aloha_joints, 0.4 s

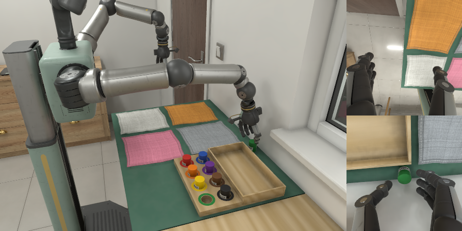R joints 99 13 -126 42 -60 23 36, 773 -239 79, 24 0 -97, 0 100 0, 54, tips 0 -36 145, 23 35 147, 0 35 147, -23 35 146. L joints -36 136 36 102 -71 32 -134, 520 356 227, 0 0 -100, 0 -100 0, 126, tips 0 76 145, 23 -74 147, 0 -74 147, -23 -74 147. Torso joints 678. Base. Camera 173 -1131 721, 23 86 -46, 96 -27 -2
[-0.636, 2.373, 0.622, 1.785, -1.236, 0.560, -2.341, 1.00, 0.000, 0.076, 0.145, 0.023, -0.074, 0.147, 0.000, -0.074, 0.147, -0.023, -0.074, 0.147, 1.727, 0.236, -2.195, 0.731, -1.044, 0.403, 0.634, 0.43, 0.000, -0.036, 0.145, 0.023, 0.035, 0.147, 0.000, 0.035, 0.147, -0.023, 0.035, 0.146, 0.678, 0.000, 0.000, 0.000]

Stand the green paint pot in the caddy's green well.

[-0.636, 2.373, 0.622, 1.785, -1.236, 0.560, -2.340, 1.00, 0.000, 0.076, 0.145, 0.023, -0.074, 0.147, 0.000, -0.074, 0.147, -0.023, -0.074, 0.147, 1.668, 0.189, -2.224, 0.626, -1.010, 0.438, 0.614, 0.43, 0.000, -0.036, 0.145, 0.023, 0.034, 0.147, 0.000, 0.035, 0.147, -0.023, 0.035, 0.146, 0.678, 0.000, 0.000, 0.000]
